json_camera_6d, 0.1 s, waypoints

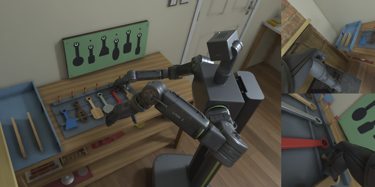R -163 -27 1780, -6 62 78, -94 -31 17, 4, tips 14 26 91, 16 49 92, 5 36 62, -8 34 56, -18 33 50. L -70 102 913, -10 69 72, 100 6 7, 81, tips 13 10 103, 18 -89 104, 3 -90 105, -11 -90 102, -24 -88 86. Base. Camera 1276, 10 -69 -71
{"right": {"position": [-0.163, -0.027, 1.780], "rotation": [-0.347, 0.721, -0.600, -0.936, -0.310, 0.168], "gripper": 0.004, "thumb": [0.014, 0.026, 0.091], "index": [0.016, 0.049, 0.092], "middle": [0.005, 0.036, 0.062], "ring": [-0.008, 0.034, 0.056], "little": [-0.018, 0.033, 0.050]}, "left": {"position": [-0.070, 0.102, 0.913], "rotation": [-0.006, -0.719, 0.695, 0.995, 0.063, 0.075], "gripper": 0.081, "thumb": [0.013, 0.010, 0.103], "index": [0.018, -0.089, 0.104], "middle": [0.003, -0.090, 0.105], "ring": [-0.011, -0.090, 0.102], "little": [-0.024, -0.088, 0.086]}, "base": [0.000, 0.000, 0.000]}

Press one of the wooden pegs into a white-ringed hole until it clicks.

{"right": {"position": [-0.163, -0.026, 1.781], "rotation": [-0.347, 0.721, -0.600, -0.935, -0.312, 0.167], "gripper": 0.000, "thumb": [0.014, 0.026, 0.090], "index": [0.015, 0.046, 0.092], "middle": [0.005, 0.036, 0.062], "ring": [-0.008, 0.034, 0.056], "little": [-0.018, 0.033, 0.050]}, "left": {"position": [-0.069, 0.102, 0.913], "rotation": [-0.006, -0.719, 0.695, 0.995, 0.064, 0.075], "gripper": 0.081, "thumb": [0.013, 0.010, 0.103], "index": [0.018, -0.089, 0.104], "middle": [0.003, -0.090, 0.105], "ring": [-0.011, -0.090, 0.102], "little": [-0.024, -0.088, 0.086]}, "base": [0.000, 0.000, 0.000]}
